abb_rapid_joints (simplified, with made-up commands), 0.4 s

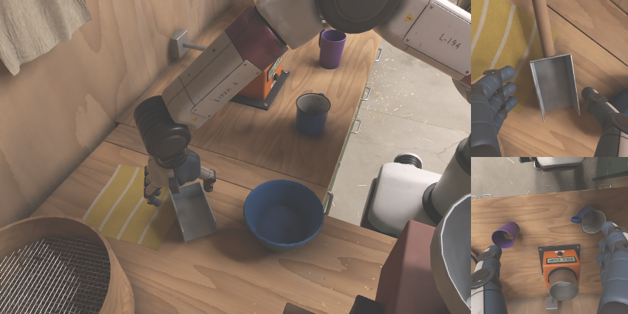R joints 156 29 71 116 -48 -80 -15, 434 -82 296, 0 0 -100, 0 100 0, 126, tips 0 -75 145, 23 74 147, 0 74 147, -23 74 147. L joints 142 16 -26 76 35 -54 -20, 647 448 91, 13 -22 -97, -87 -49 -1, 88, tips 0 53 145, 23 -52 147, 0 -53 147, -23 -53 147. Torso joints 129. Camera 334 828 689, 30 -61 -73, -91 -41 -3
T_ROB_R: MoveAbsJ [156.1,29.0,70.5,115.5,-47.7,-80.2,-14.8], v10, fine, tool0;
T_ROB_R: g_MoveTo 126.1;
T_ROB_R: Set_thumb [0.0,-75.3,145.1];
T_ROB_R: Set_index [23.0,73.7,146.7];
T_ROB_R: Set_middle [0.0,73.7,146.7];
T_ROB_R: Set_ring [-23.0,73.7,146.7];
T_ROB_L: MoveAbsJ [141.7,15.6,-25.8,75.7,34.7,-53.8,-20.1], v10, fine, tool0;
T_ROB_L: g_MoveTo 88.2;
T_ROB_L: Set_thumb [0.0,53.1,145.3];
T_ROB_L: Set_index [23.0,-52.4,147.2];
T_ROB_L: Set_middle [0.0,-52.8,147.0];
T_ROB_L: Set_ring [-23.0,-52.6,147.1];
Set_torso [128.7];

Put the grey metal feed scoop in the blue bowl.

T_ROB_L: MoveAbsJ [143.8,16.8,-25.9,79.5,36.9,-50.9,-19.0], v40, fine, tool0;
T_ROB_L: g_MoveTo 94.4;
T_ROB_L: Set_thumb [0.0,56.8,145.0];
T_ROB_L: Set_index [23.0,-55.0,146.9];
T_ROB_L: Set_middle [0.0,-55.3,146.7];
T_ROB_L: Set_ring [-23.0,-55.4,146.7];
